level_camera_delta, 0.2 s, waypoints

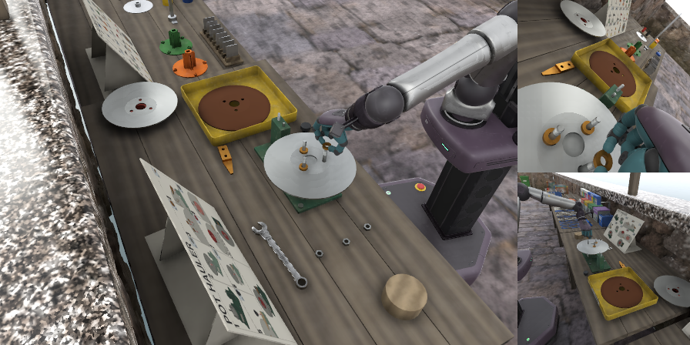R 180 738 777, -1 100 2, -61 -2 79, 9, tips 18 30 107, 18 62 108, 7 45 62, -10 43 56, -22 42 51. Base. Camera 1674, 1 73 68, 100 -1 0

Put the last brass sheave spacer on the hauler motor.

R500508500498503501491t500506497i502492496m500499501r500500500l501499501 B500500500
